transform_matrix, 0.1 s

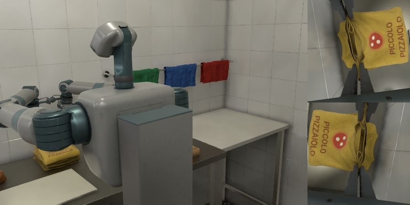R 846 -77 161, 18 10 -98, 98 -1 18, 6. L 842 70 158, 18 -11 -98, -98 3 -18, 7. Base. Camera -773 527 710, 77 -60 -24, -62 -78 -2
right matrix: -0.004 0.983 0.182 0.846 0.995 -0.014 0.099 -0.077 0.100 0.181 -0.978 0.161; gripper: 0.006
left matrix: -0.044 -0.983 0.179 0.842 -0.994 0.025 -0.107 0.070 0.100 -0.182 -0.978 0.158; gripper: 0.007
base: 0.000 0.000 0.000

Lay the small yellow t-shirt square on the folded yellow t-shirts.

right matrix: -0.008 0.977 0.212 0.853 0.995 -0.014 0.100 -0.077 0.101 0.211 -0.972 0.150
left matrix: -0.047 -0.979 0.199 0.848 -0.994 0.026 -0.107 0.070 0.099 -0.203 -0.974 0.147
